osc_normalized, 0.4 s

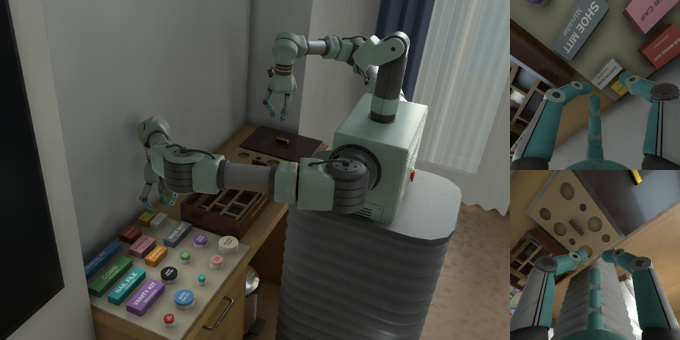R 419 -338 227, 0 0 -100, -94 -34 0, 26, tips 0 -21 147, 18 10 147, -18 10 147. L 593 121 77, -8 -1 -100, 33 95 -3, 33, tips 0 47 147, 12 -7 147, -12 -7 147. Base. Camera -150 1165 985, 34 -78 -52, -90 -42 5

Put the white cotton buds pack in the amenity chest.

[0.000, 0.000, 0.000, 0.000, 0.000, 0.000, 0.63, 0.000, 0.000, 0.000, 0.000, 0.000, 0.000, 0.000, 0.000, 0.000, 0.030, -0.042, -0.077, 0.036, 0.030, 0.337, 0.53, 0.000, 0.000, 0.000, 0.000, 0.000, 0.000, 0.000, 0.000, 0.000, 0.000, 0.000, 0.000]
